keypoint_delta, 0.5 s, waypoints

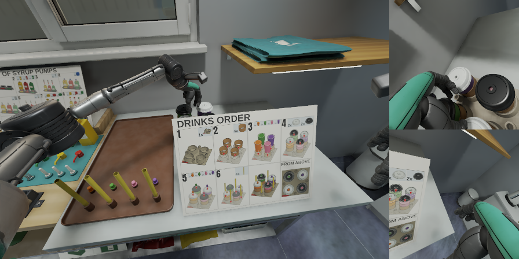R 370 249 183, 0 100 0, 68 0 74, 96, tips 15 -12 123, 21 106 124, 4 106 125, -13 107 122, -28 104 102. L -18 320 538, -1 100 0, -47 0 -89, 49, tips 15 -14 125, 24 -78 125, 6 -78 125, -10 -40 66, -21 -39 59. Base. Camera 484, -3 64 77, 100 4 0

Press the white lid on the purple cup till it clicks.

R500500500 L538502551511500506495500494t500496500i500502500m500502500r500500500l500500500 B500500500
